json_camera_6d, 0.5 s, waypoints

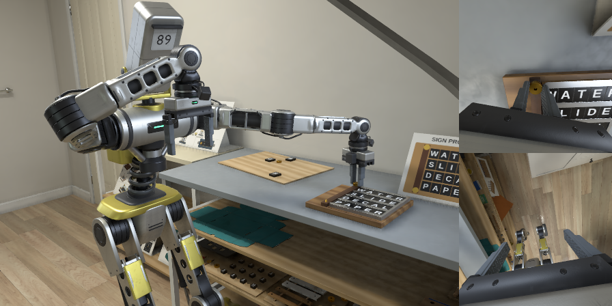R -95 -19 971, 4 97 24, -70 20 -69, 110. L 468 105 1446, 4 97 24, 49 19 -85, 25. Base. Camera 519, -4 -97 -24
{"right": {"position": [-0.095, -0.019, 0.971], "rotation": [0.715, 0.143, -0.684, -0.698, 0.198, -0.688], "gripper": 0.110}, "left": {"position": [0.468, 0.105, 1.446], "rotation": [0.872, -0.151, 0.466, 0.488, 0.191, -0.852], "gripper": 0.025}, "base": [0.000, 0.000, 0.000]}

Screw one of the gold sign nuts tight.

{"right": {"position": [-0.095, -0.019, 0.971], "rotation": [0.715, 0.143, -0.684, -0.698, 0.198, -0.688], "gripper": 0.110}, "left": {"position": [0.468, 0.105, 1.446], "rotation": [0.789, 0.120, -0.603, -0.614, 0.215, -0.760], "gripper": 0.013}, "base": [0.000, 0.000, 0.000]}
